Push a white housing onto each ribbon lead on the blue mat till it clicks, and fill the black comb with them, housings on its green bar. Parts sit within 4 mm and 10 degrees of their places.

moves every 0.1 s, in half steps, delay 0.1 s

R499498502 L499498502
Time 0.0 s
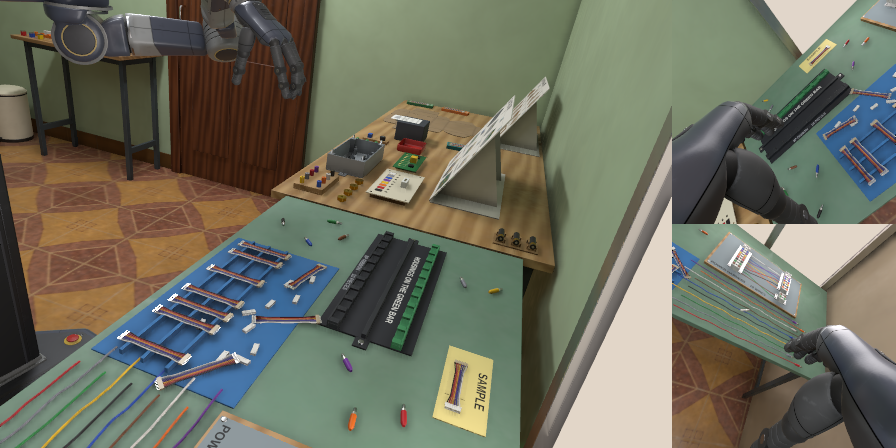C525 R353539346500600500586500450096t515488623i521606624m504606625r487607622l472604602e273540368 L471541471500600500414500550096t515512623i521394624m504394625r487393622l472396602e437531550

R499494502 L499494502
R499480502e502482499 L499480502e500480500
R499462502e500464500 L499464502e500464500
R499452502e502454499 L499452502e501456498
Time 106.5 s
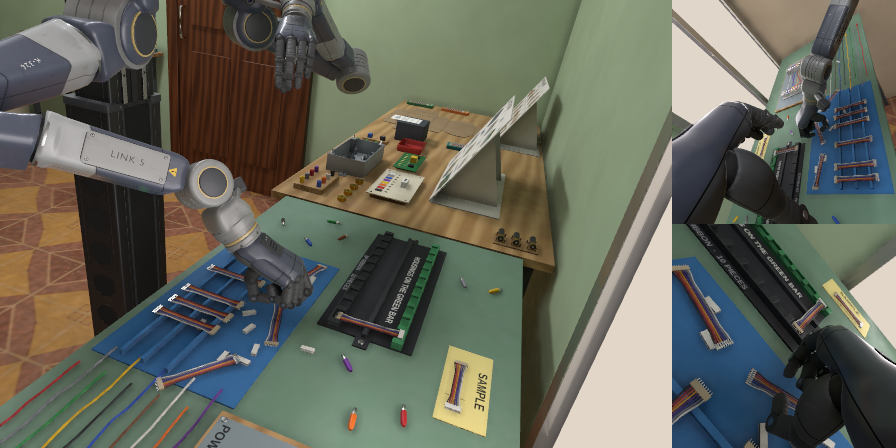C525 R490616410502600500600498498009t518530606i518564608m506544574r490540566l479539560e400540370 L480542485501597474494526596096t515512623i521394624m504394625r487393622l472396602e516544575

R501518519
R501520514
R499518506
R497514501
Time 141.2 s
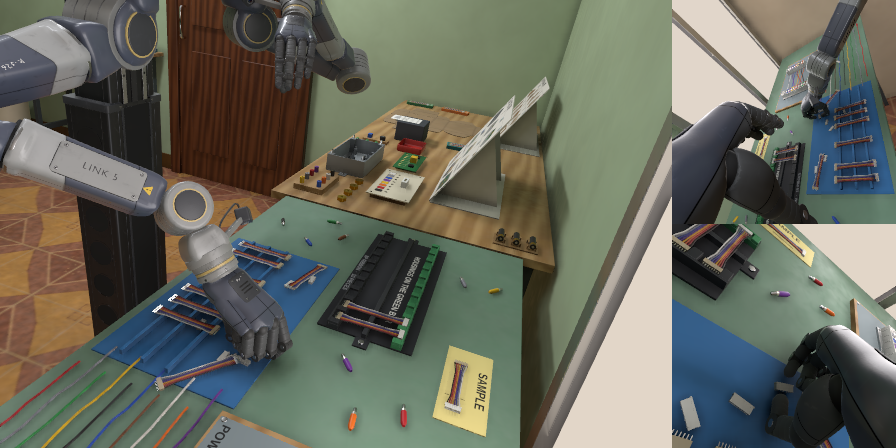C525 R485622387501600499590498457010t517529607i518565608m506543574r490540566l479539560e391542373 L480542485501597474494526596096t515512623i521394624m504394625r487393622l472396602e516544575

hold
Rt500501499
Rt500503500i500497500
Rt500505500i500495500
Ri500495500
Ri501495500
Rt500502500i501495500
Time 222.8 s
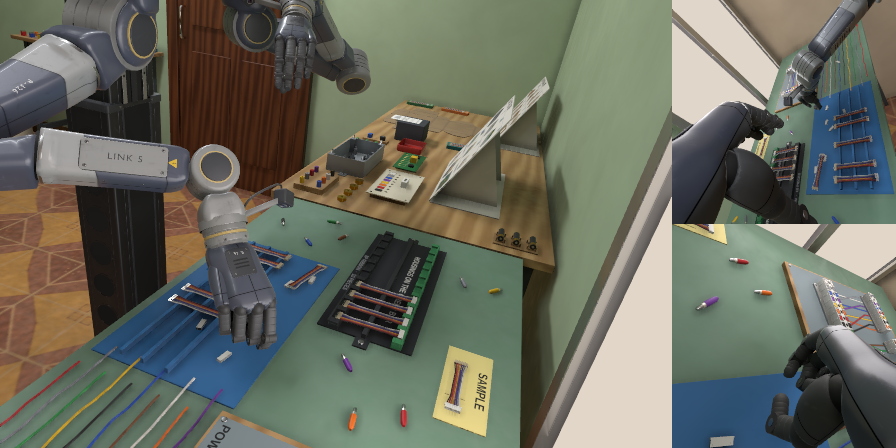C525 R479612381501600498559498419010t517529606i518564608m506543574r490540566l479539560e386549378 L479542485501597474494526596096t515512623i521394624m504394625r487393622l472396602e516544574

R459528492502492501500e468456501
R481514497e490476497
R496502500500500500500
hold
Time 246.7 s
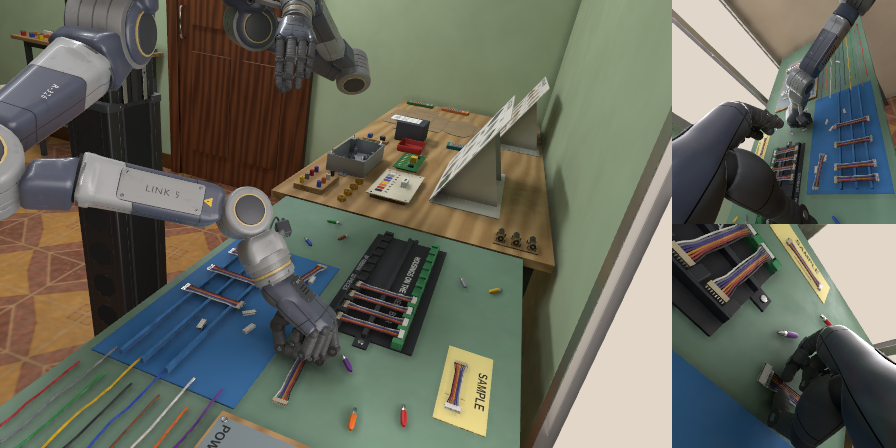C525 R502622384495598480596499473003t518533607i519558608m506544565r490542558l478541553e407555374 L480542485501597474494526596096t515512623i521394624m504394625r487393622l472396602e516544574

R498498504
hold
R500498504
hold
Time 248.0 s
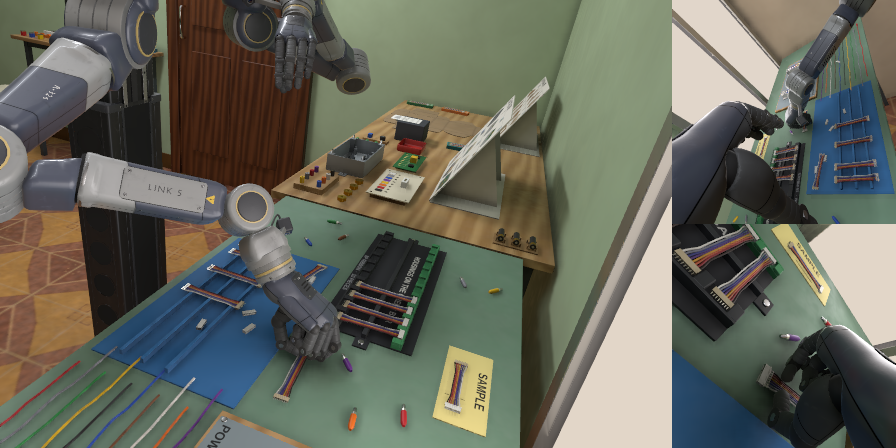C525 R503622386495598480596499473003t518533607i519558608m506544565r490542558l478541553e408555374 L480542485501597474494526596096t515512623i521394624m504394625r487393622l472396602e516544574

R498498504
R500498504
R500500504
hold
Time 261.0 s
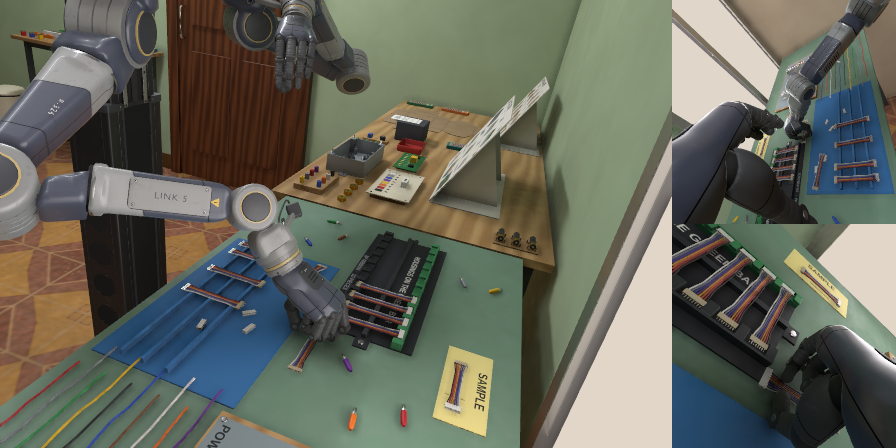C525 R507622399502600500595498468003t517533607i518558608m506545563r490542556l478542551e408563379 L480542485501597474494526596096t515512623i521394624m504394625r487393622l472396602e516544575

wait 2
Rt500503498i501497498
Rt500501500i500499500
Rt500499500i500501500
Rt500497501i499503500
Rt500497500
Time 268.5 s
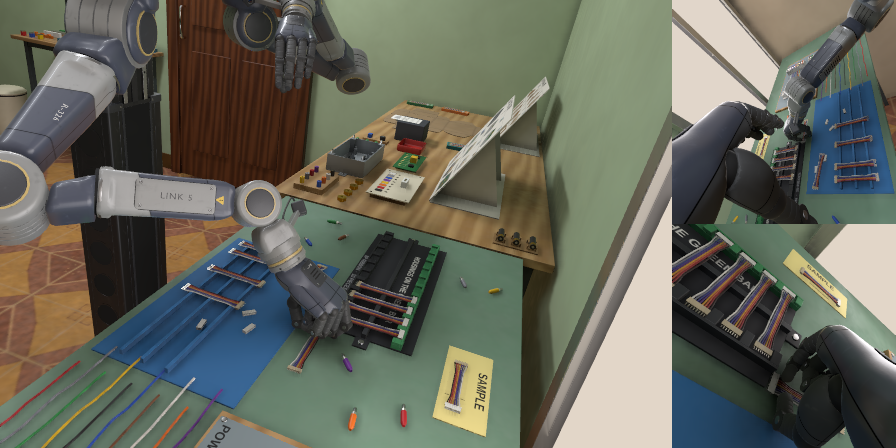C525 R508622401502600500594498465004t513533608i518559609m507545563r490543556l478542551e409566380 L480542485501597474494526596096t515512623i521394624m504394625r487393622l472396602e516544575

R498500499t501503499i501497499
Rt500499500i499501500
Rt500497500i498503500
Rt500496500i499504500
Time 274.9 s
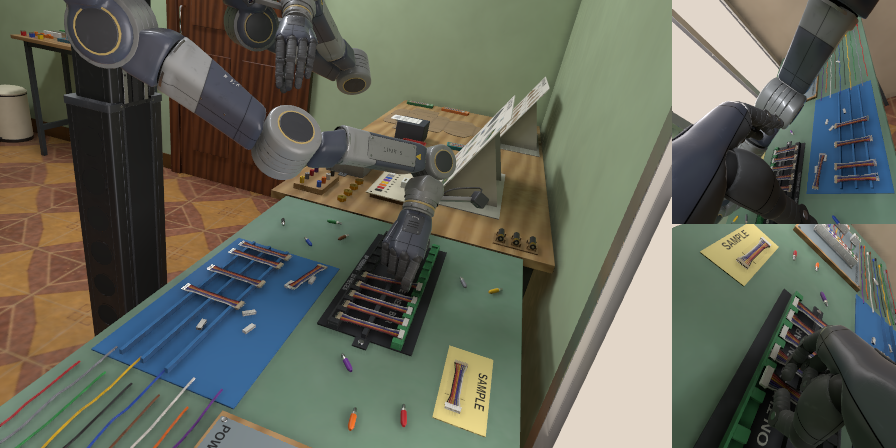C525 R548617437500600498465498406003t518535606i519559608m507545563r490543556l478542551e486555434 L480542485501597474494526596096t515512623i521394624m504394625r487393622l472396602e516544574

hold
R496498498
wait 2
R496498498
hold
R496500498
R496502498500498500500
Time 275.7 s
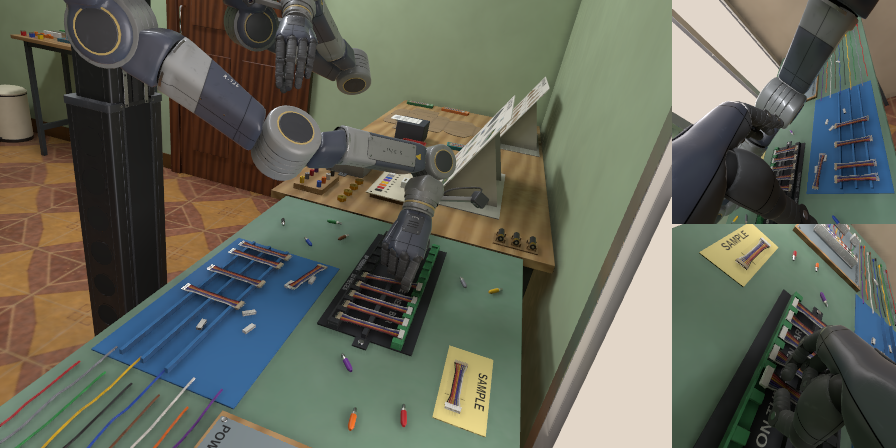C525 R548617436500600498465498406003t518535606i519559608m507545563r490543556l478542551e486555434 L480542485501597474494526596096t515512623i521394624m504394625r487393622l472396602e516544574

R496506498500496500500
R498508499
R498508499
R496504498
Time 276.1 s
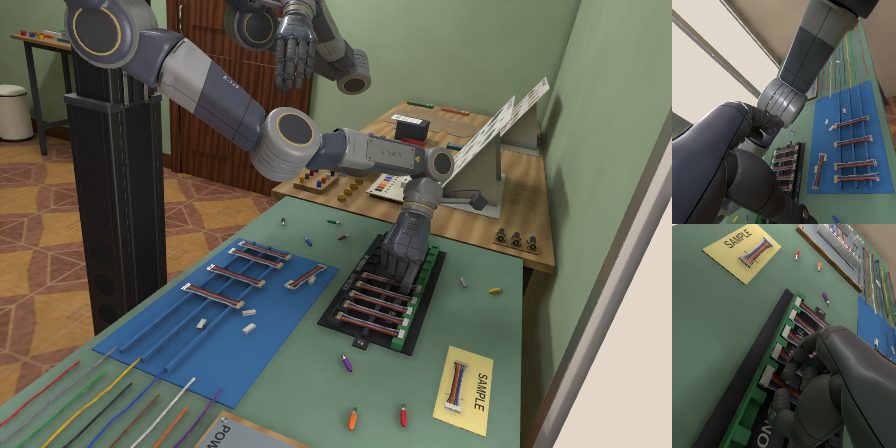C525 R548619436499600498466498406003t518535606i519559608m507545563r490543556l478542551e486556434 L480542485501597474494526596096t515512623i521394624m504394625r487393622l472396602e516544574

hold
hold
hold
Rt501506497i501494497
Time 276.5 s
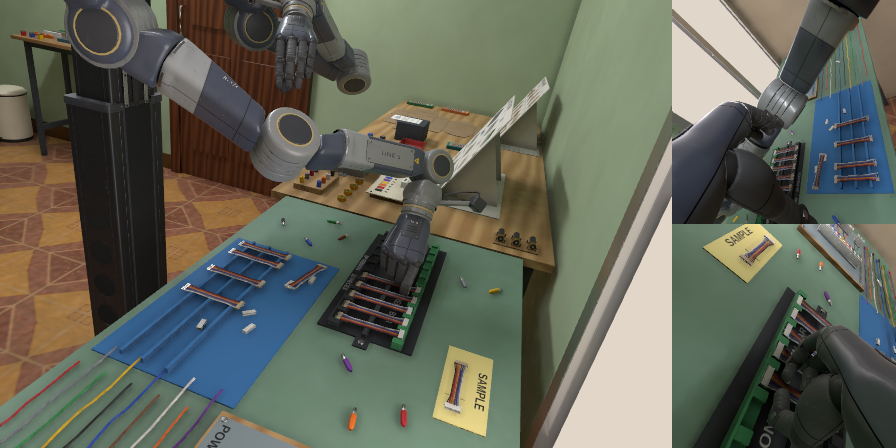C525 R547619436499600498466498406003t518534606i519559608m507545563r490543556l478542551e486556434 L480542485501597474494526596096t515512623i521394624m504394625r487393622l472396602e516544574

Rt500501500i500499500
Rt500498500i500502500
R497498501t500496501i500503500
Rt500495501i500505500
Rt500492500i499508500m500499505r500499502l500499501
Rt499494499m500498507r500498506l501497503
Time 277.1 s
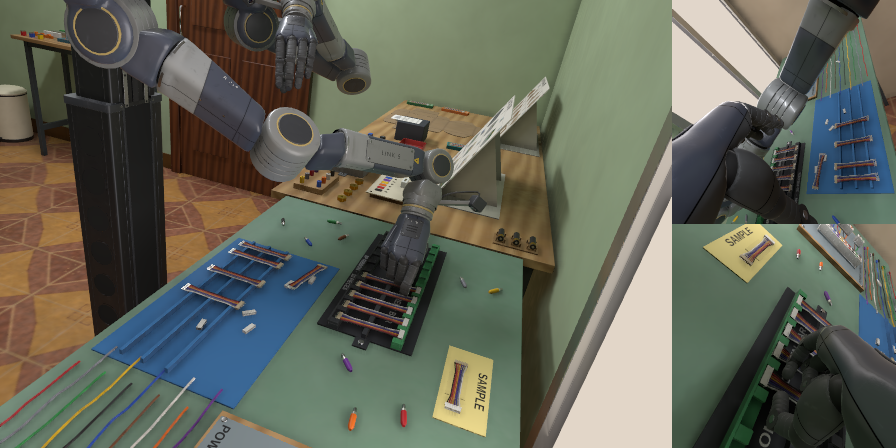C525 R547619436499600498466498406008t518531607i519562608m507545563r490543556l478542551e486556434 L480542485501597474494526596096t515512623i521394624m504394625r487393622l472396602e516544574

Rm500498507r500499505l501497505
Ri499502500m500500506r500499503l501499505
Rm500501505r500498503l500500504
Rr500498503l500500503
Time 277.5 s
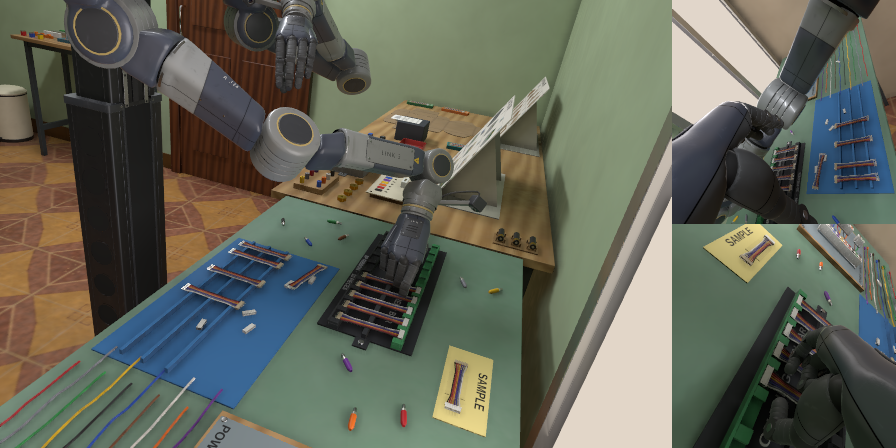C525 R547619436499600498466498406016t517525606i518569608m507543571r490541561l479539556e486556434 L480542485501597474494526596096t515512623i521394624m504394625r487393622l472396602e516544574

R496496498
R496490498r500500502
R496482498l501500501
R498478499r500501501
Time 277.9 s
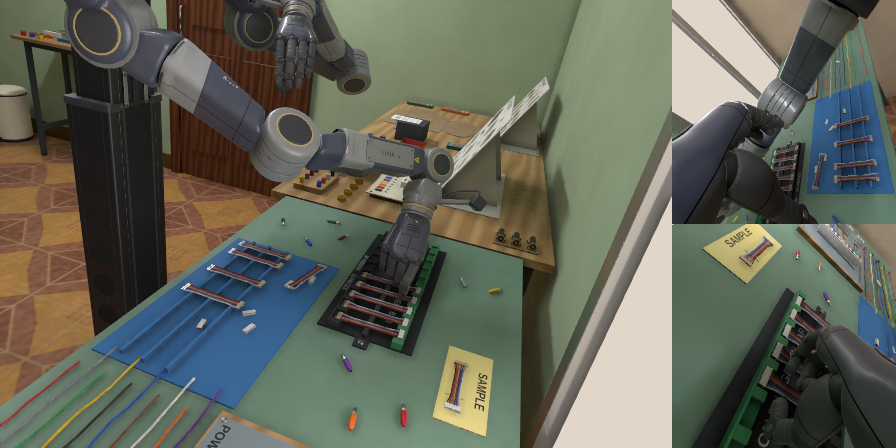C525 R547618436499600498466498406017t517525606i517569608m507544574r490539565l478539559e486556433 L480542485501597474494526596096t515512623i521394624m504394625r487393622l472396602e516544574

R498482499r500501501
R498480490500490500500
R498470478500474500500
R498472461500456500500e480510423
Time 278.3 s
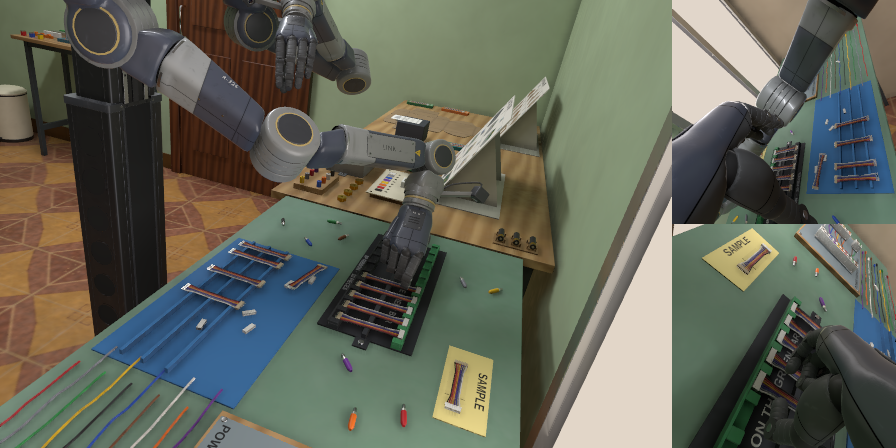C525 R548614436500600498469498405017t517525606i517569608m507544574r490540566l479539560e485555431 L480542485501597474494526596096t515512623i521394624m504394625r487393622l472396602e516544574

R498484444500436500500e464516402
R495496436500422500500e445522391
R490500434500414500500e426520388
R481500438500412500500e412514389
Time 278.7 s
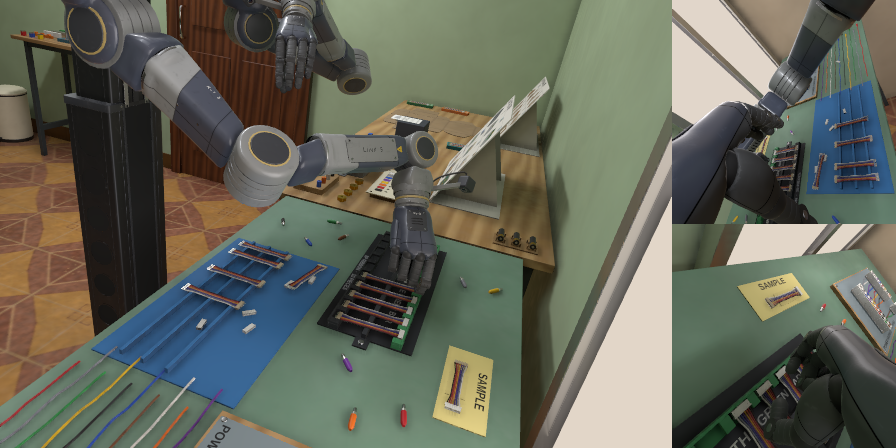C525 R548610423500600498522498403017t517525606i517569608m507544574r490540566l479539560e473560404 L480542485501597474494526596096t515512623i521394624m504394625r487393622l472396602e516544574

R472498442500412500500e398508393
R459498444500412500500e385504402
R449498448500410500500e374496412
R434498453501410498500e368484425
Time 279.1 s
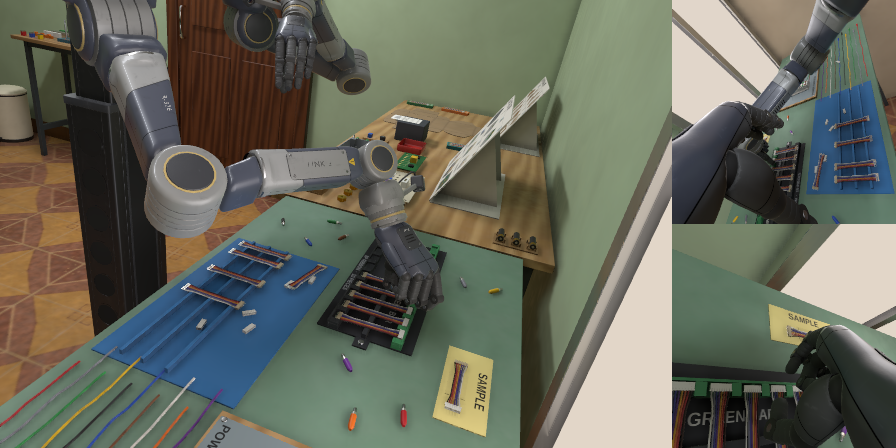C525 R542611412501600498573498432017t517525606i517569608m507544574r490540566l479539560e455561387 L480542485501597474494526596096t515512623i521394624m504394625r487393622l472396602e516544574

R421496458501412498500e367466436
R415496464500418500500e379450447
R413498472502426501500e400438458
R412500478502432501500e416430466
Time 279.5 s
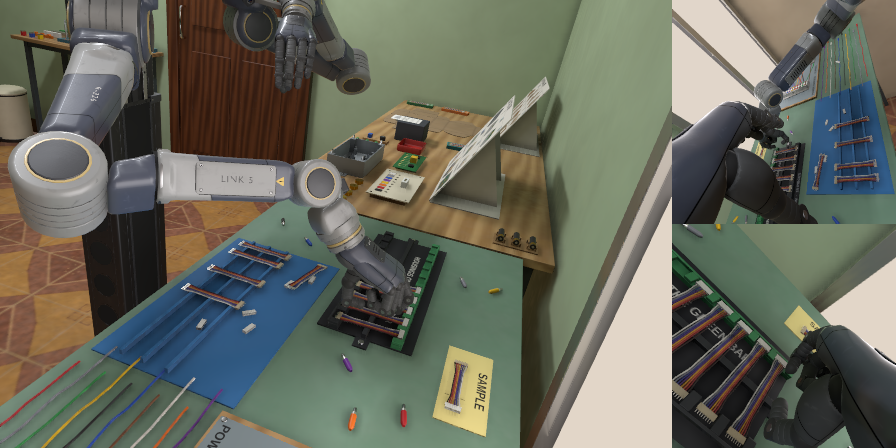C525 R524610402502600499600498498017t517525606i517569608m507544574r490540566l479539560e422551371 L479542485501597474494526596096t515512623i521394624m504394625r487393622l472396602e516544574

R413498481500438500500e429430476
R414498483500442500500e435452490
R407498487501442503500
R400498487501438503500
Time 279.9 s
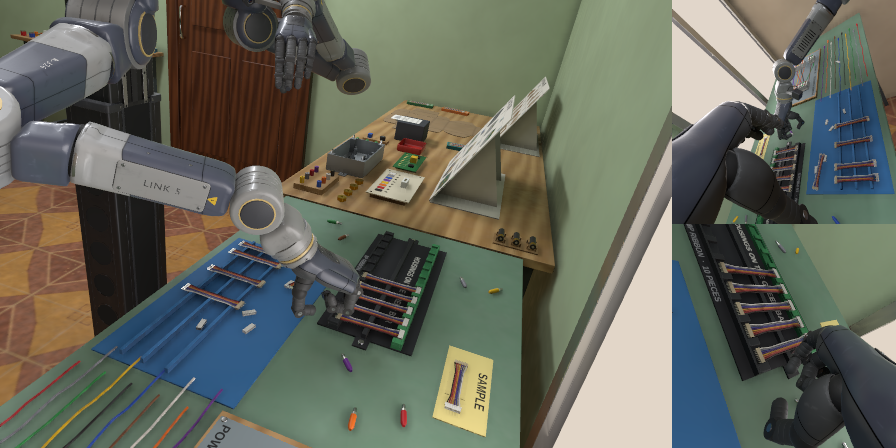C525 R507611399502600500592498538017t517525606i517569608m507544574r490540566l479539560e409542368 L480542485501597474494526596096t515512623i521394624m504394625r487393622l472396602e516544574

R396498492502438501500
R395498494502440501500e443498517
R396502495502442501500e456482510
R401508495501444503500e463486510
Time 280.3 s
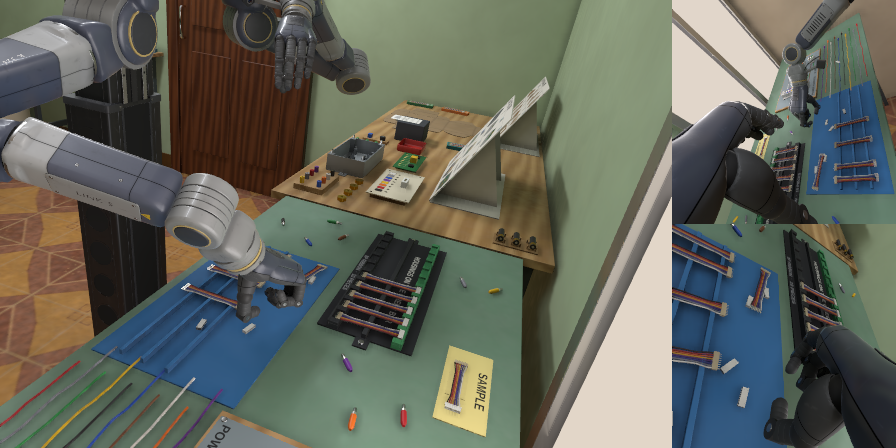C525 R482611397502600501562498578017t517525606i517569608m507544574r490540566l479539560e391541373 L479542485501597474494526596096t515512623i521394624m504394625r487393622l472396602e516544574

R419520495501454503500e475498509
R438530497501466503500
R462526498501480503500
hold
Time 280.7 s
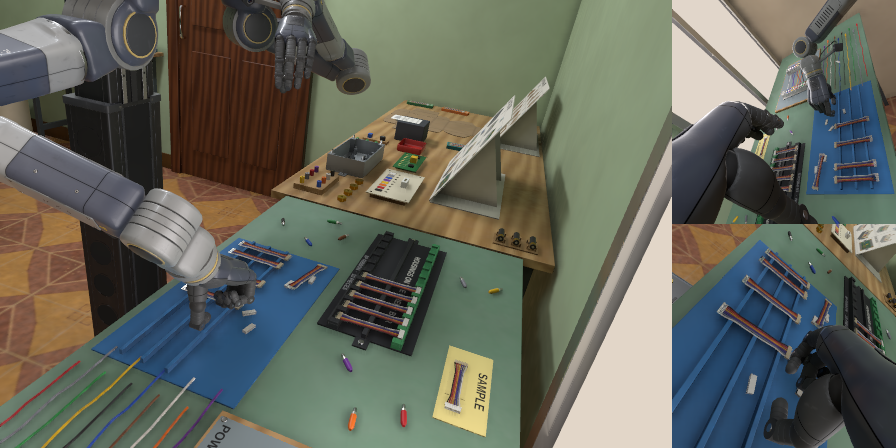C525 R467615396502600502537498593017t517525606i517569608m507544574r490540566l479539560e387541375 L480542485501597474494526596096t515512623i521394624m504394625r487393622l472396602e516544574

R496500500
hold
hold
hold
hold
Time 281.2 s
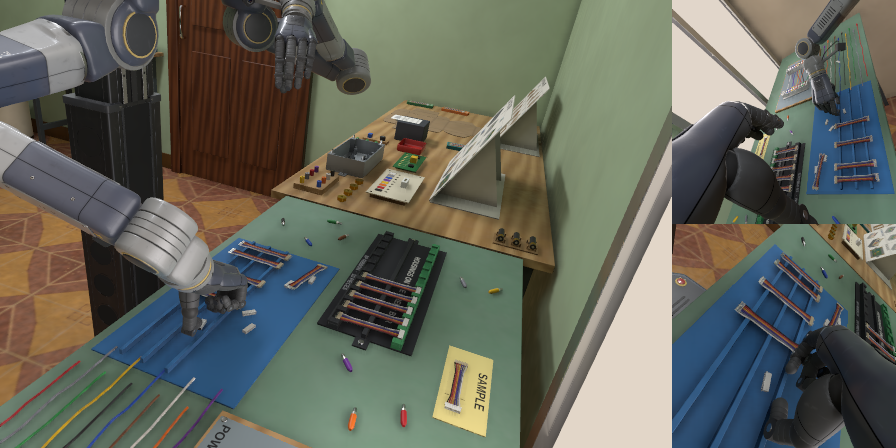C525 R465616396501600502534498594017t517525606i517569608m507544574r490540566l479539560e387542375 L480542485501597474494526596096t515512623i521394624m504394625r487393622l472396602e516544574

R501500503
hold
hold
R488508510
R480516516498498499500
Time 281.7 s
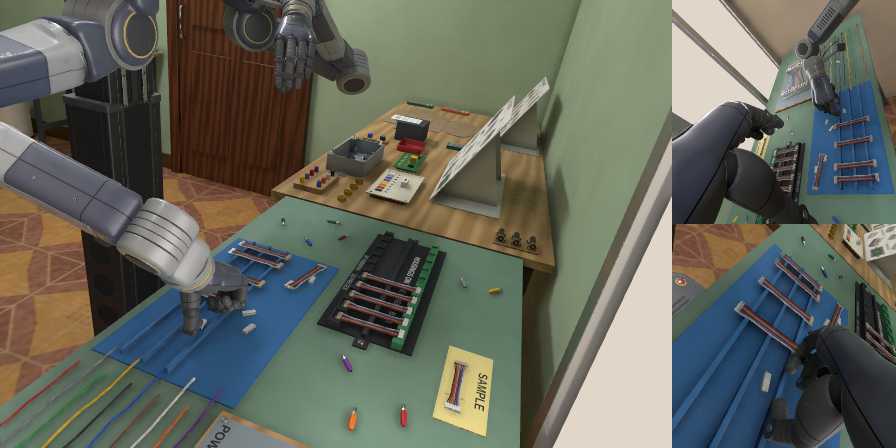C525 R465617396501600502534498594017t517525606i517569608m507544574r490540566l479539560e387542375 L480542485501597474494526596096t515512623i521394624m504394625r487393622l472396602e516544574

R485518515
R493518505
R497514501
R499510502
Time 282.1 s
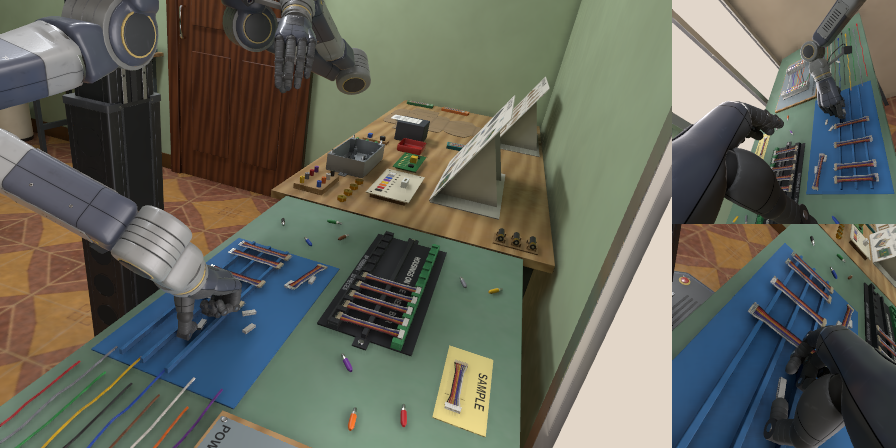C525 R462621398501600502533498594017t517525606i517569608m507544574r490540566l479539560e385544377 L479542485501597474494526596096t515512623i521394624m504394625r487393622l472396602e516544574

hold
R499500502
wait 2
Rt500505500i500495500
R499500502
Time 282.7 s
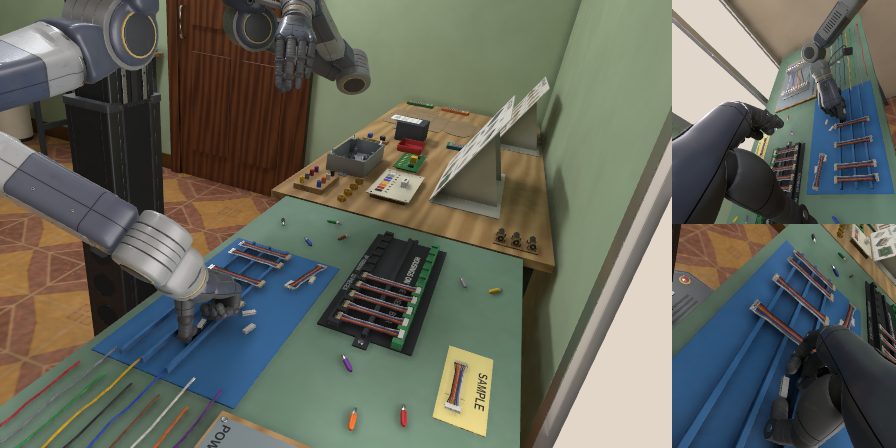C525 R463622398501600502533498594015t517526606i517568608m507544574r490540566l479539560e385545377 L480542485501597474494526596096t515512623i521394624m504394625r487393622l472396602e516544574

Ri501495500
Ri501495500
Ri501495500
Rt501499500i499500500
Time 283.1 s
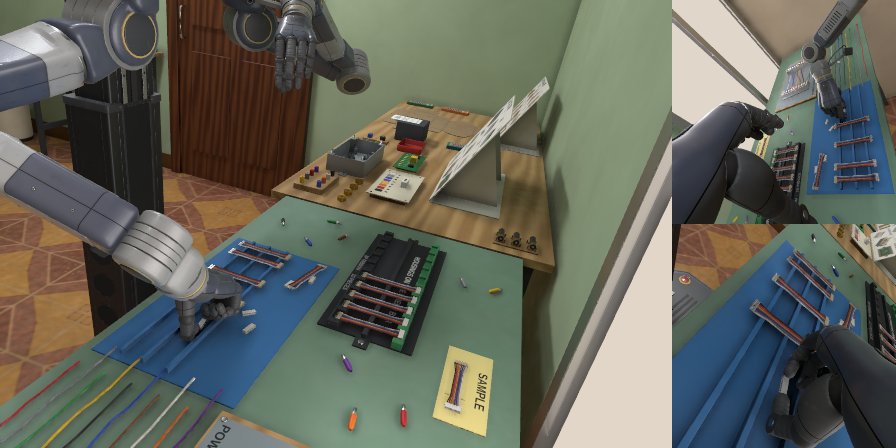C525 R463622399501600502533498594009t517530606i518563608m507544574r490540566l479539560e386545377 L480542485501597474494526596096t515512623i521394624m504394625r487393622l472396602e516544574

Ri500499499m500500499r500500499l500500499
Rt500500499m500500497r500500497l500500497
Rt500502499i501497499
Rm500500497r500500497
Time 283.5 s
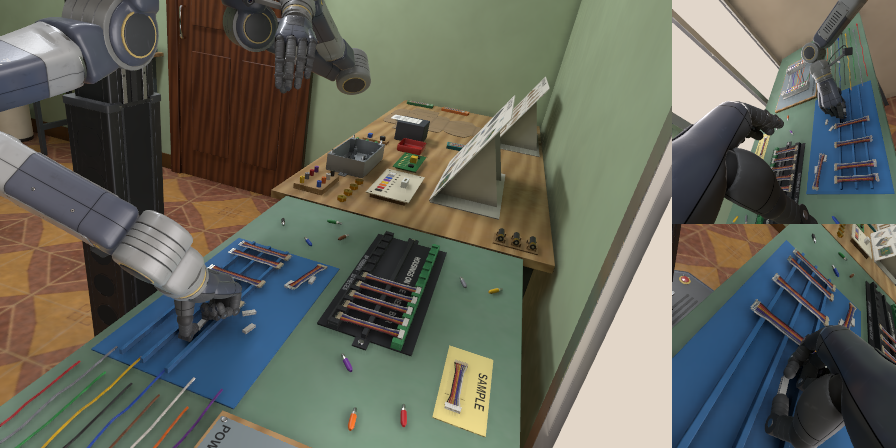C525 R463622398501600501533498594009t518529606i518563607m507544572r490540564l479539558e386545377 L480542485501597474494526596096t515512623i521394624m504394625r487393622l472396602e516544574

R499498502m500500497r500501498l500501498
R499494502t500501500
R499488502r500501499
R497482501i500497499e500486496
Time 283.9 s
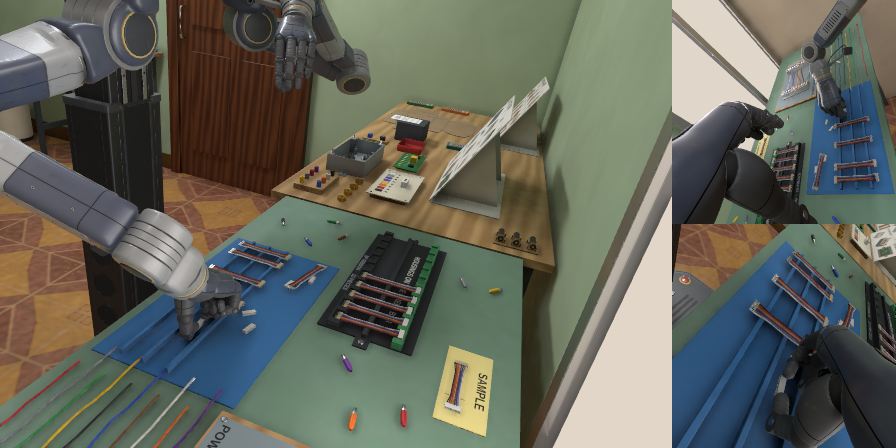C525 R463621398501600502533498594008t518530606i518562607m507544569r490541561l478540556e385545377 L480542485501597474494526596096t515512623i521394624m504394625r487393622l472396602e516544574

R497484501
R499492502
hold
hold
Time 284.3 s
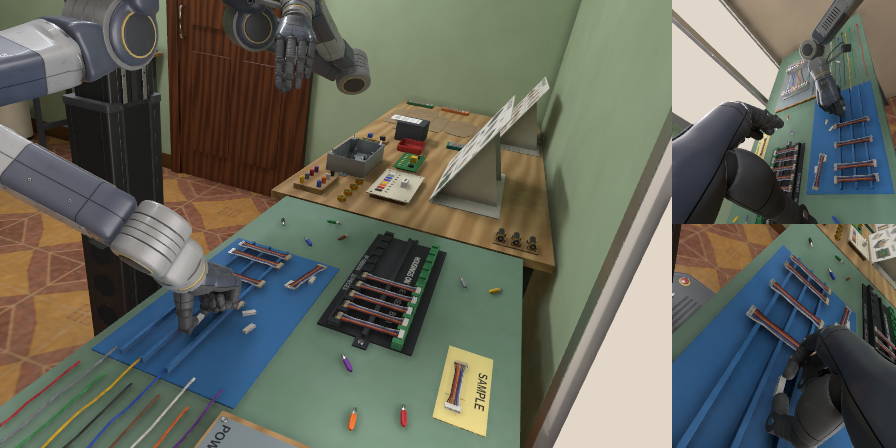C525 R462619398501600501534498594008t518530606i518562607m507544569r490541561l478540555e385543376 L480542485501597474494526596096t515512623i521394624m504394625r487393622l472396602e516544574

R499490502t500504498i500495498m500500499r500501499l500500499
R502480501500498500500i501495498m500500497r500501497l500501498
R514466499500484500500
R530460495500466500500i501494498m500500497r500501497l501501498
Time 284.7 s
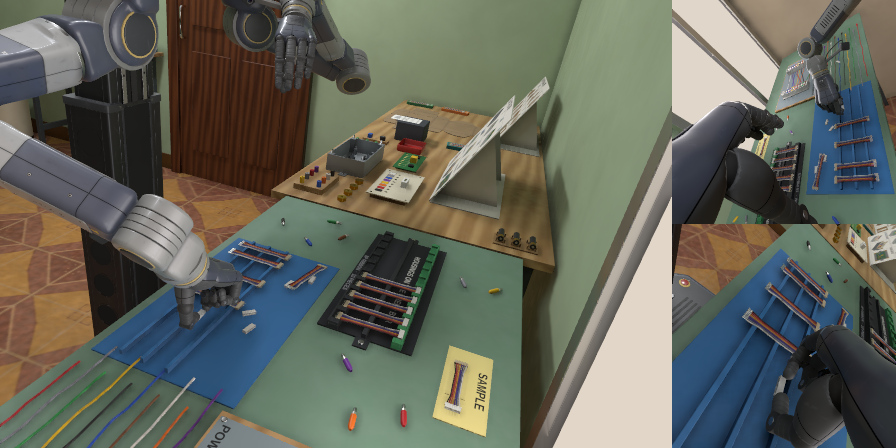C525 R463616398501600502532498595008t518530607i518562608m507544567r490542559l478541554e385542376 L479542485501597474494526596096t515512623i521394624m504394625r487393622l472396602e516544574

R549472492500444500500m500500497l500501498e605484456
R566490490500428500500m500501498r500501498e643490458
R576498489500420500500e660494472
R578500490500416500500e661490491
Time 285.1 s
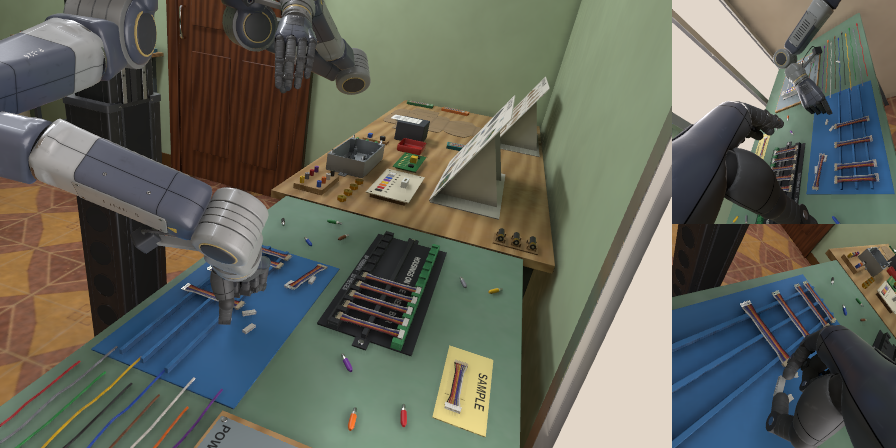C525 R475611396500600502486498599008t518530607i518562608m507545564r490543557l478542552e406539368 L480542485501597474494526596096t515512623i521394624m504394625r487393622l472396602e516544574

R578500490498414499500e663488510
R578500490498414499500e655488528
R575510490498416499500e642494544
R571522490498422499500e623498554
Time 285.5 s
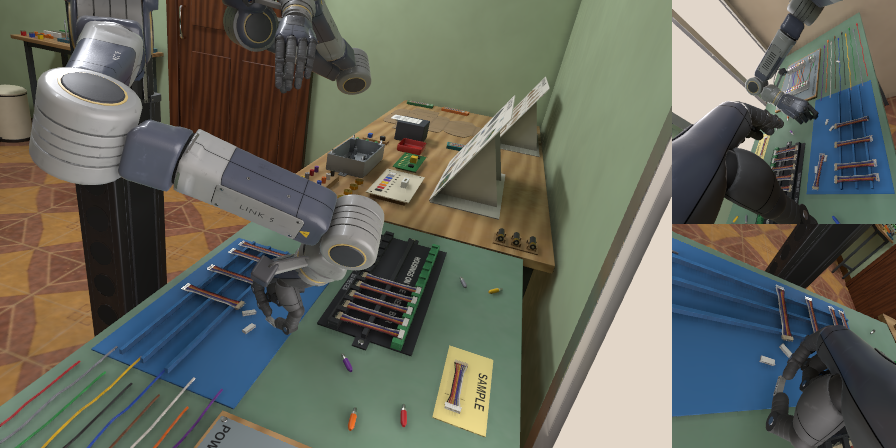C525 R493612393499600502429498571008t518530607i518562608m507545564r490543556l478542552e441537369 L480542485501597474494526596096t515512623i521394624m504394625r487393622l472396602e516544574

R556532493498438499500e594506553
R539536496498456499500e569510546
R518530496498476499500e537512529
R504520497
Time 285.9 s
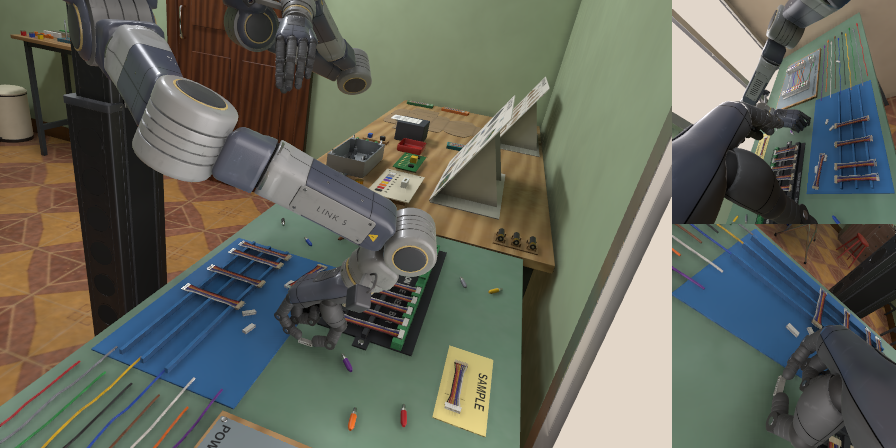C525 R504619392498600501407498536008t518530607i518562608m507545564r490543556l478542552e462538380 L480542485501597474494526596096t515512623i521394624m504394625r487393622l472396602e516544574

R498516499
R497514501
R497508501
hold
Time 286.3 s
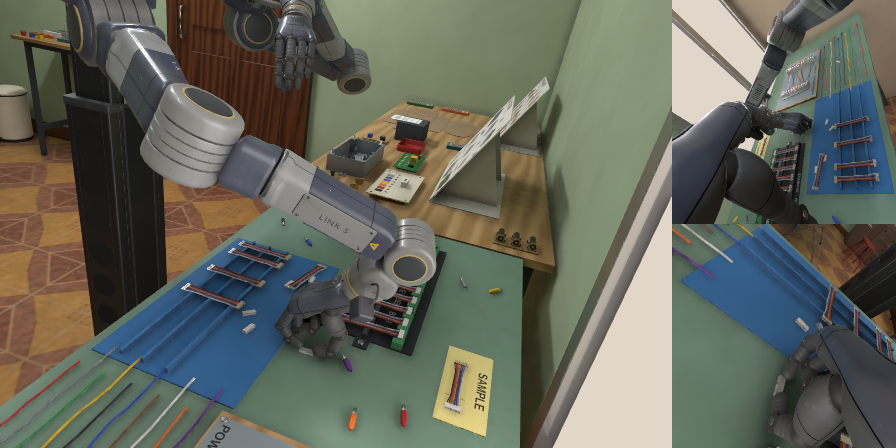C525 R504622391498600501406498535008t518530607i518562608m507545564r490543556l478542552e464540382 L480542485501597474494526596096t515512623i521394624m504394625r487393622l472396602e516544574

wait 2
Rt500502499i500497499
Rt501500500i500499500
Rt500498500i500501500
Rt500497500i500503500
Rt500497500
